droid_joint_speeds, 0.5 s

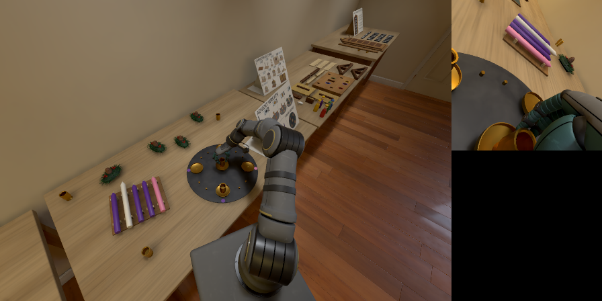R joints 38 56 27 78 17 57 -110, 525 -59 84, 0 0 -100, 19 98 0, 23, tips 13 21 104, 19 56 104, 4 57 104. Torso joints 594. Base. Head -22 48. Camera 12 128 765, 62 -25 -74, -37 -93 0

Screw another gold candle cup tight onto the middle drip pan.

[-0.04, -0.47, 0.05, 0.89, 0.86, -1.59, 0.93, 0.90, 0.000, 0.000, 0.000, 0.000, 0.000, 0.000, 0.000, 0.000, 0.000, 0.000, 0.000, 0.000, 0.000, 0.00, 0.00]
